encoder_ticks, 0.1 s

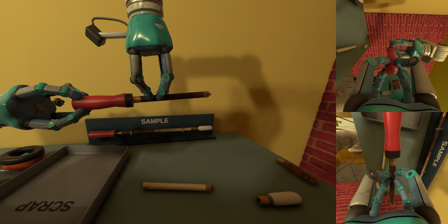R joints 109 31 -80 96 -76 89 -48, 408 -20 1072, 11 -8 -99, 70 -70 13, 13, tips 0 -11 122, 15 0 123, 0 15 123, -13 0 123. L joints 53 69 -69 108 11 44 -73, 414 124 1056, -1 -100 8, 72 5 70, 21, tips 0 14 121, 15 0 121, 0 -20 122, -18 0 122. Torso joints 449. Base. Camera 169 -14 1092, 96 -14 -24, -15 -99 0
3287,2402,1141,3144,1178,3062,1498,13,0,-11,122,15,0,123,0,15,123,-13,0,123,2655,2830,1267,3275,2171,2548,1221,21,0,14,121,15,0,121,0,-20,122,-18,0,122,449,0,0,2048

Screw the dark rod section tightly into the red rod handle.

3283,2395,1143,3122,1198,3076,1480,0,0,19,95,-28,0,78,0,-28,78,27,0,79,2594,2812,1354,3279,2091,2536,970,6,-2,-3,110,-17,-10,95,-7,25,79,24,-5,77,449,0,0,2048
